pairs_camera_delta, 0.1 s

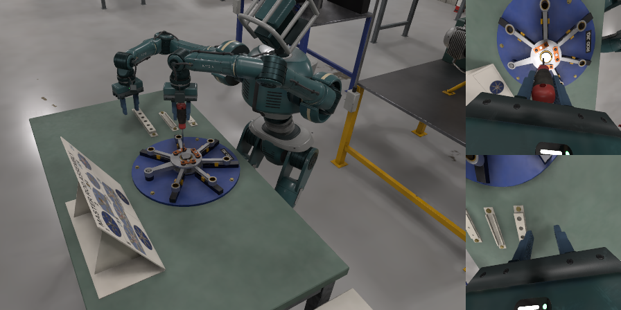R -414 -185 1564, -4 80 60, -75 37 -55, 42. L -180 -137 1358, -4 80 59, 100 2 5, 33. Base. Camera 955, 4 -80 -60

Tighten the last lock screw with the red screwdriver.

R: position x=+0 y=+0 z=+0 | L: position x=+20 y=+20 z=-26 rotation rx=+0.9 ry=-16.2 rz=-12.1 grip=-33 | base forward=+0 left=+0 turn_left=+0.0
